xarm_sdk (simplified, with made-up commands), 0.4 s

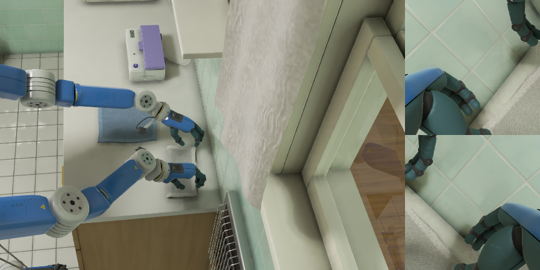R 735 35 856, 30 -2 -95, 95 -8 30, 33, tips 15 23 124, 21 71 126, 4 70 125. L 776 194 856, 28 -13 -95, -86 40 -31, 33, tips 15 -23 124, 21 -71 125, 4 -71 125. Camera 393 -846 2283, 24 58 -78, 96 -27 9
right.set_servo_cartesian([735.2, 34.7, 856.1, 162.7, 0.0, 85.3])
right.set_gripper_position(289)
right.move_thumb(15.1, 23.1, 124.1)
right.move_index(21.3, 71.1, 125.8)
right.move_middle(4.4, 70.5, 124.8)
left.set_servo_cartesian([776.1, 194.0, 855.7, -162.1, 0.0, -114.7])
left.set_gripper_position(291)
left.move_thumb(15.2, -22.8, 124.4)
left.move_index(21.1, -70.6, 125.2)
left.move_middle(3.7, -70.6, 125.2)

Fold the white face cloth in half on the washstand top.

right.set_servo_cartesian([709.4, 36.9, 904.2, 166.9, -0.1, 85.3])
right.set_gripper_position(291)
right.move_thumb(15.2, 23.0, 124.1)
right.move_index(21.3, 70.8, 125.3)
right.move_middle(4.4, 70.6, 124.8)
left.set_servo_cartesian([750.6, 204.4, 904.5, -167.0, -0.2, -114.5])
left.set_gripper_position(294)
left.move_thumb(15.4, -23.3, 124.4)
left.move_index(21.0, -70.7, 125.2)
